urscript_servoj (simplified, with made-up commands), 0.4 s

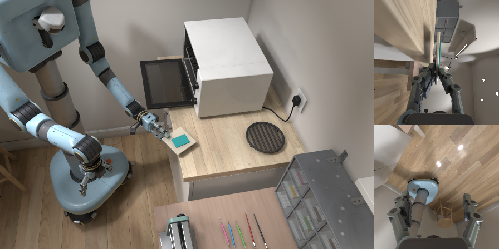R joints 28 0 79 0 -112 0, 499 -241 989, -10 0 -100, 0 -100 0, 104. L joints 5 -8 51 -16 31 95, 554 130 898, 99 -16 -4, 4 -1 100, 6. Torso joints 641. Camera 1052 -550 2026, -32 54 -77, 83 55 4
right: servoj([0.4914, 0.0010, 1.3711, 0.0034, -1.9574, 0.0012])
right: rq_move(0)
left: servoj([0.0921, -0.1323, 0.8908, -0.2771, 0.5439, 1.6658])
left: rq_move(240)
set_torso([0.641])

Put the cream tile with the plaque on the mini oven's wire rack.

left: servoj([0.0834, -0.1326, 0.9138, -0.2841, 0.5368, 1.6723])
left: rq_move(254)
